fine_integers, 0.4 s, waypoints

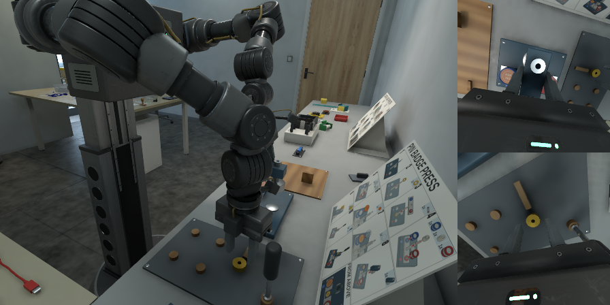R 578 -248 49, 0 0 -100, 98 -18 0, 45. L 554 -4 145, 26 0 -97, 0 -100 0, 40. Base. Camera 724 -625 451, -40 83 -38, 89 45 3
57814,-24760,4933,24104,20122,74,4524,55399,-367,14523,-31099,39,-4119,3985,0,0,0

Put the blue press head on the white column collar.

57705,-24698,4311,24103,20121,75,4524,55324,-412,13927,-31097,35,-4143,112,2,-1,3
